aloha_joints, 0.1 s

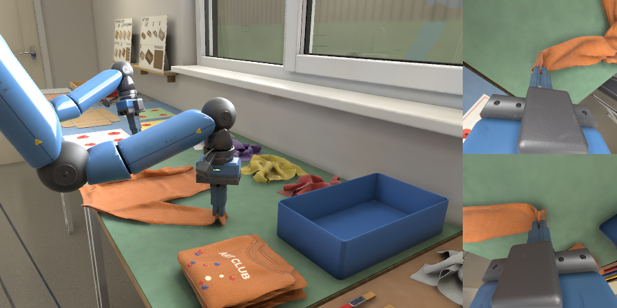R joints 11 18 92 0 -111 -60, 532 -300 816, -1 0 -100, 76 -65 -1, 4. L joints 17 21 94 19 -115 -63, 542 287 860, 7 -29 -95, -82 -57 12, 3. Torso joints 633. Base. Camera 140 -965 1209, 51 80 -32, 84 -54 0
[0.298, 0.366, 1.645, 0.340, -2.012, -1.099, 0.03, 0.186, 0.323, 1.601, 0.000, -1.929, -1.055, 0.04, 0.633, 0.000, 0.000, 0.000]

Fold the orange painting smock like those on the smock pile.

[0.314, 0.359, 1.639, 0.291, -2.009, -1.074, 0.03, 0.213, 0.313, 1.613, 0.000, -1.931, -1.021, 0.02, 0.633, 0.000, 0.000, 0.000]
